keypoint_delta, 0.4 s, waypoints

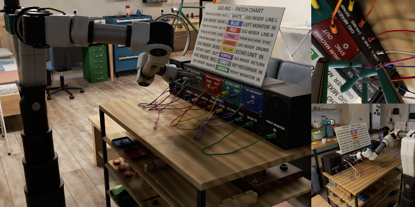R 182 451 1652, 78 46 42, -60 39 70, 27, tips 0 -9 177, -38 -22 123, -1 6 174. Base. Camera 569, -1 31 95, 100 2 0

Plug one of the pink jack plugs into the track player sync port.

R513478509463560495475544471t500501501i501501501m501493498 B500500500
